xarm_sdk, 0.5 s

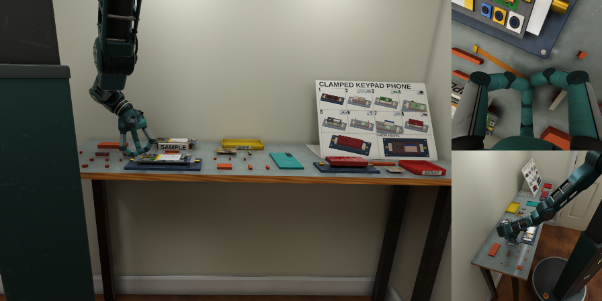R 238 364 1, 15 -17 -97, -63 74 -23, 7, tips 0 -6 131, 13 7 136, -13 7 137. Base. Camera -163 -530 296, 64 72 -28, 75 -66 3
arm.set_servo_cartesian([238.2, 364.5, 1.4, -166.9, 0.2, -139.6])
arm.set_gripper_position(41)
arm.move_thumb(0.0, -6.2, 131.2)
arm.move_index(12.7, 7.3, 136.4)
arm.move_middle(-12.9, 7.4, 136.6)
base.move(0.0, 0.0, 0.0)

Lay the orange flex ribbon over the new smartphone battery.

arm.set_servo_cartesian([253.3, 353.6, 19.3, -166.9, 0.3, -136.8])
arm.set_gripper_position(0)
arm.move_thumb(0.0, -6.1, 131.3)
arm.move_index(1.2, 0.9, 127.6)
arm.move_middle(-1.4, 0.9, 127.7)
base.move(0.1, 0.0, 0.0)
